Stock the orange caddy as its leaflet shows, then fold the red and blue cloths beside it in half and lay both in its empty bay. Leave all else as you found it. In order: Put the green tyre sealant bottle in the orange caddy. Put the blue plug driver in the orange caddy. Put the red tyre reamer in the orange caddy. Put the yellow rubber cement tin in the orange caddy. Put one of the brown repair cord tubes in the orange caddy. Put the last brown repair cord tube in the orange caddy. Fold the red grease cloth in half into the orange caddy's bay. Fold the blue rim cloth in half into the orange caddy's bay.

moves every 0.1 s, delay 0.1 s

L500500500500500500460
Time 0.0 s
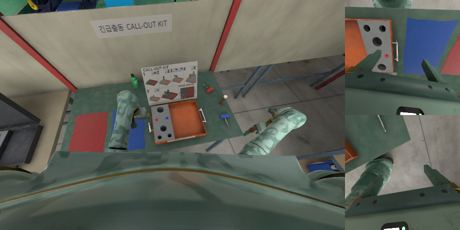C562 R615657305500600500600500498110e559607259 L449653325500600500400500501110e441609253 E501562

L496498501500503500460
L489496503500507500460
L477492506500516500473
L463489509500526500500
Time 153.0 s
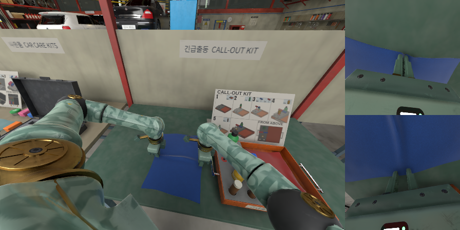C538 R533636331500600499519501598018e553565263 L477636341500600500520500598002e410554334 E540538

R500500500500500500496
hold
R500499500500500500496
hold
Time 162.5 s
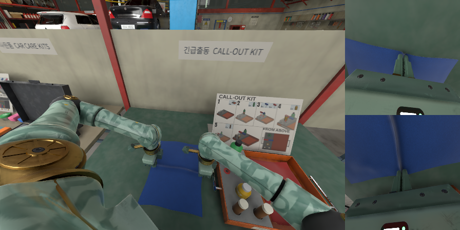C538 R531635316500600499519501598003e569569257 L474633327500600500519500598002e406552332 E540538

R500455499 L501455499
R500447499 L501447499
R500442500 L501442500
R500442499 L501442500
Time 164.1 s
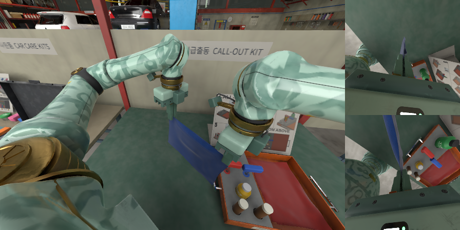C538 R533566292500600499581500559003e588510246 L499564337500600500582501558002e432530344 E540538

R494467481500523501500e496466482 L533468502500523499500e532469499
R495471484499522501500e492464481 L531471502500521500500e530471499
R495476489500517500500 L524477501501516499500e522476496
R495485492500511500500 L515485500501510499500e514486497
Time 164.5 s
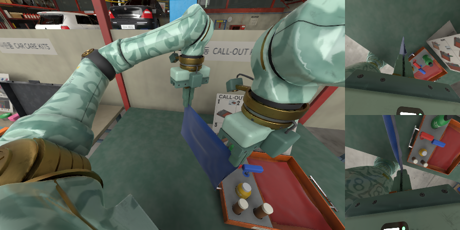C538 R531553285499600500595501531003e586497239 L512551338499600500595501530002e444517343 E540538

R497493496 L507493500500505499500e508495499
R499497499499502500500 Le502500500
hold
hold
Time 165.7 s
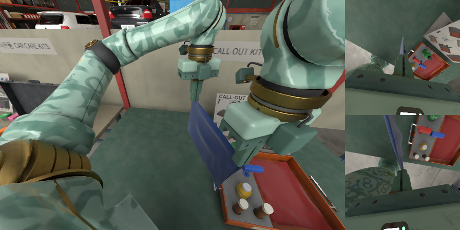C538 R530550283499600499597501524003e586495238 L515548338500600500597500524002e446516343 E540538

hold
hold
B502498496
B506495490
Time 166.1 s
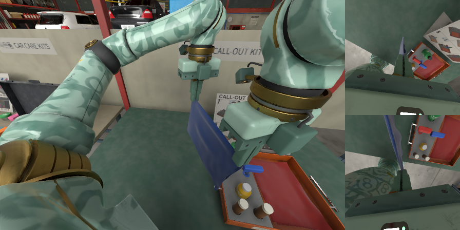C538 R530550283499600499597501524003e586495238 L515548338501600500597500524002e447516343 E540538

B510492483
B514489476
B517486470
B520483465
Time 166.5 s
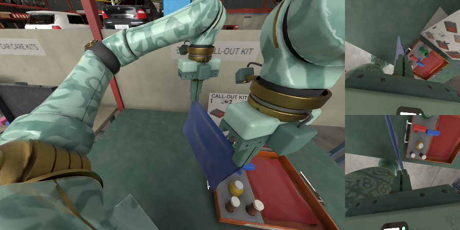C538 R530550283499600499597501524003e587495237 L515548338501600500597499524002e449516343 E540538

B522481461
B524479457
B525478455
R500500499 B525477454
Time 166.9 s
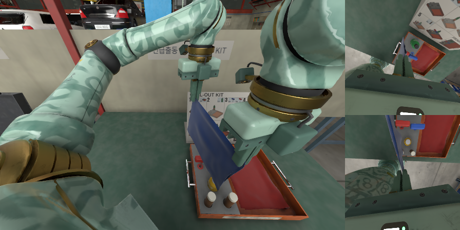C538 R530550283499600499597501524003e588495236 L515548338501600500597500524002e450516343 E540538

B525477454
B525478456
B524480459
B521482462
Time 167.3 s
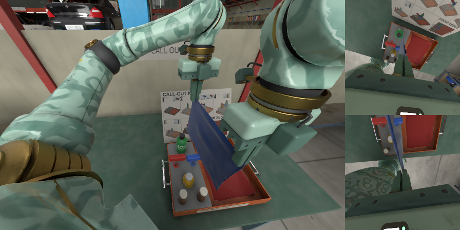C538 R530550283499600499597501524003e587495237 L515548338500600500597500524002e449516343 E540538

B518484467
B516487473
B513490479
B508493485
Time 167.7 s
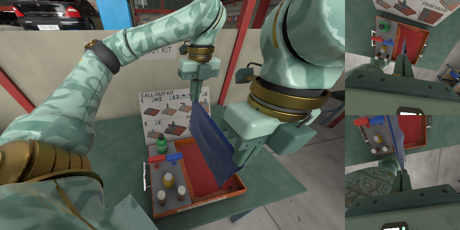C538 R530550283499600499597501524003e586495238 L515548338500600500597500524002e447516343 E540538

B504496492
hold
hold
hold
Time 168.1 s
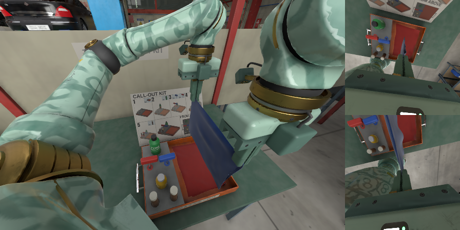C538 R530550283499600499597501524003e586495238 L515548338500600500597500524002e446516343 E540538

hold
hold
hold
hold
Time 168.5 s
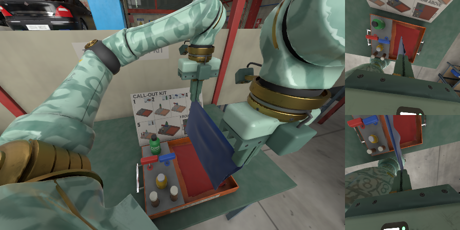C538 R530550283499600499597501524003e585495238 L515548338500600500597500524002e446516343 E540538

hold
hold
hold
hold
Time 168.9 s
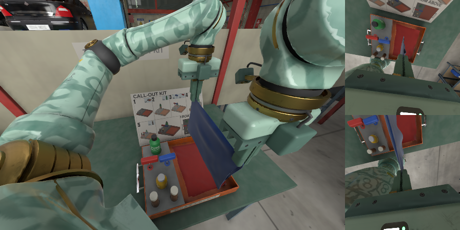C538 R530550283499600499597501524003e585495238 L515548338500600500597500524002e446516343 E540538

hold
hold
hold
hold
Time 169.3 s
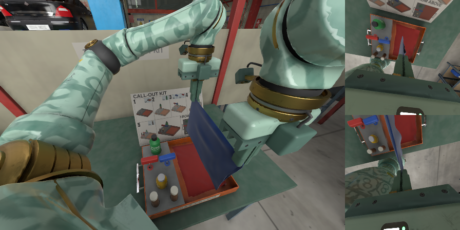C538 R530550283499600499597501524003e586495238 L515548338500600500597500524002e446516343 E540538

hold
hold
R493509504 L494509504
R486520510 L486520510
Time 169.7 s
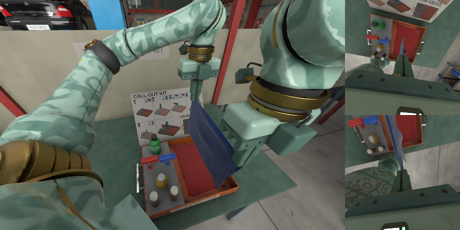C538 R530550283499600499597501524003e585496239 L515548338501600500597500524002e445517343 E540538

R476534518 L477534519
R470543522 L471543524
R468548521 L470548522500501500500
R471549517501501501500 L472548517
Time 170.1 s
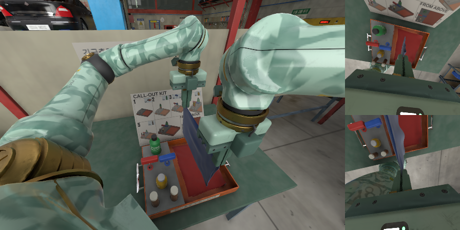C538 R520565291500600498597501524003e576505251 L506564346501600499597499523002e434530344 E540538

R477548508 L477547509
R483547500 L483546501
R492543498 L493542499
R502537499 L503536500
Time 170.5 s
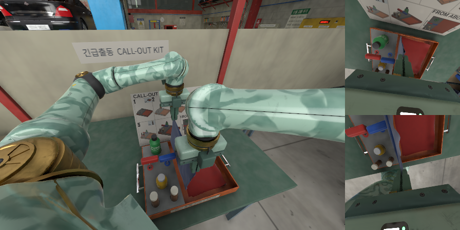C538 R512585294499600499597501523003e572516259 L497584349501600499597500523002e425541342 E540538

R514530503 L514529503
R523525505 L523524506
R528521506 L528521507
R529520507 L529520507501500501500
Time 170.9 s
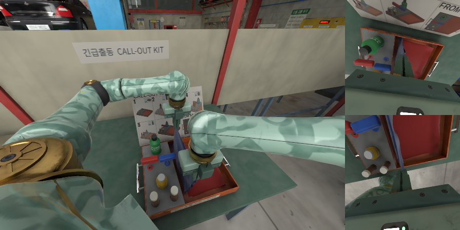C538 R518597296499600499597501523003e577524258 L504596351500600499597500523002e433547344 E540538

R529522507500500502500e522525492 L529521507500500502500
R529524507499500503500 L529523507500500503500
R529526506499500504500 L529525507500500503500
R527526506499500504500 L528525507500500504500
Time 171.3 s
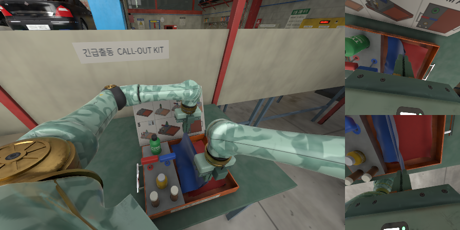C538 R530607299496600498597504523003e586534255 L516605354497600498597504523002e448552345 E540538

R525526506499500505500 L525526506499500504500
R524527506499500505500 L523526506499500504500
R521528505499500504500 L521527506500500504500
R519528505499501504500 L520527505500500503500
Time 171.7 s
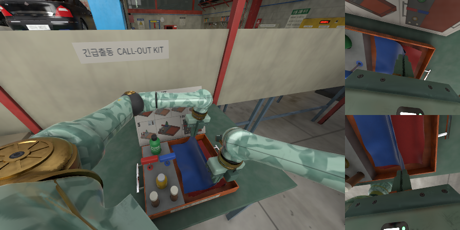C538 R541618302489599496597512523003e591545251 L526616357490599496597510523002e463558343 E540538

R518527505499500504500 L518527505500500503500
R517527504499500504500 L518526505500500503500
R514522503 L515521503500500503500
R510516502500501502500 L510515502
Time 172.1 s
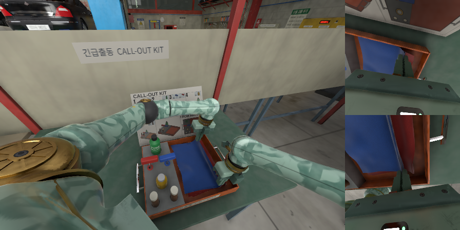C538 R548630304484598494596517523003e592554248 L534628359485599495596516522002e475563337 E540538

R505507501 L505507502501500501500
hold
R501500500
hold
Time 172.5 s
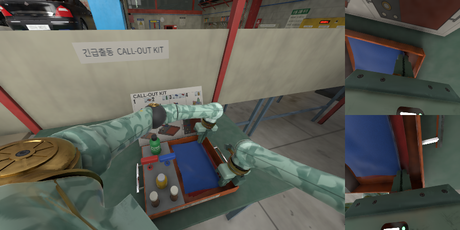C538 R550633304482598495596518522003e592556247 L536631359484599495596517522002e478564336 E540538

hold
R499500499500500500517 L500499500500500500517
hold
hold
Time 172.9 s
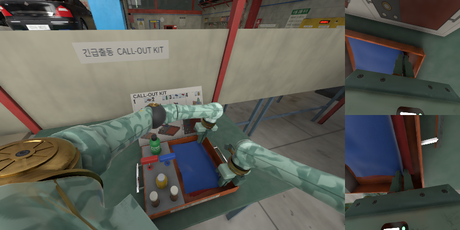C538 R550633304482598495596518522020e592556247 L536631360484599495596517522019e478564336 E540538

hold
R500499500 L500499499
R500494500 L500495499
R500487500 L499488499
R499476500500500499500 L499476499
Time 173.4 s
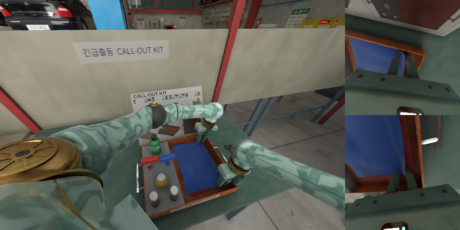C538 R550631304482598495596519522020e593554247 L536630359484599495596517522019e478563336 E540538

R498465499500500498530 L498465499500500499530
R495453498501500497500 L495455498501500497500
R492446497502500495500 L492448498501500495500
R489441497502499493500 L489442497501500494500
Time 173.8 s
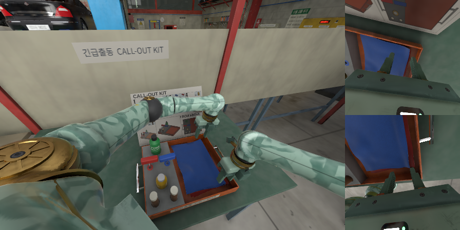C538 R549616304485599496596515523050e594541248 L535614359487599497596514523049e471555341 E540538

R487439496501500493500 L487441497501500493500
R487440496501500493500 L487442496501500493500
R488445496501500493500 L488446496501500494500
R491458497501500494500 L491459497501500496500
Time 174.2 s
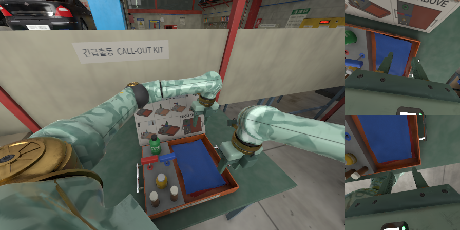C538 R544591303496600499597505523050e591522249 L530591358497600499597503523049e460543345 E540538

R494473498 L494474498500500498500
R498487500500500499500 L497488499500500499500
hold
L500499500
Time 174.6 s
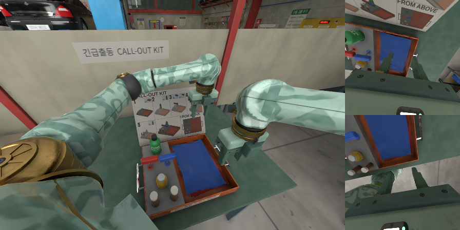C538 R542581302500600500597500523050e588516249 L527581357500600500597500523049e457539346 E540538

hold
hold
hold
hold
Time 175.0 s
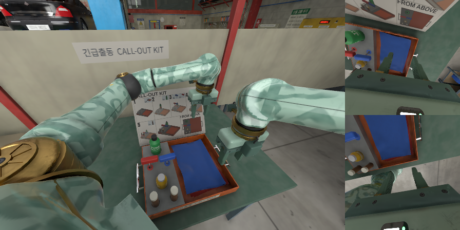C538 R542581302500600500597500523050e588516249 L528581357500600500597500523049e457539346 E540538

hold
hold
hold
hold
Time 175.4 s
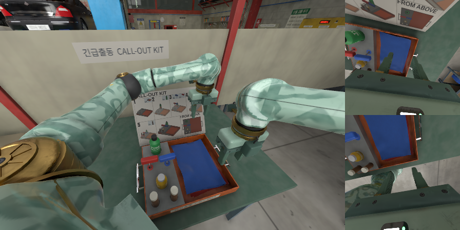C538 R542581302500600500597500523050e588516249 L528581357500600500597500523049e457539346 E540538

done
